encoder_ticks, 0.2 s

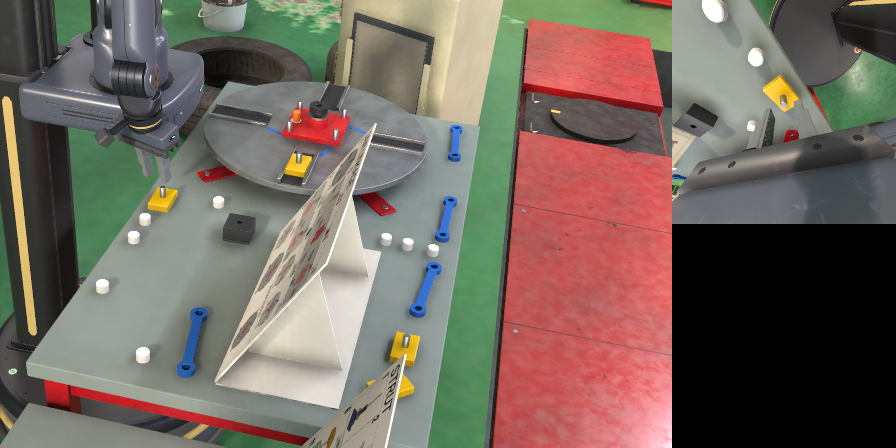R joints 67 42 129 26 21 16, 175 -177 75, 8 22 -97, -95 32 0, 30. Torso joints 584. Base. Camera 710 -1619 1011, -11 82 -56, 98 19 9
2808,2530,3510,2347,2290,2233,30,584,0,0,2048

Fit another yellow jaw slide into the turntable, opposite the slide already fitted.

2806,2541,3509,2360,2282,2221,30,584,0,0,2048
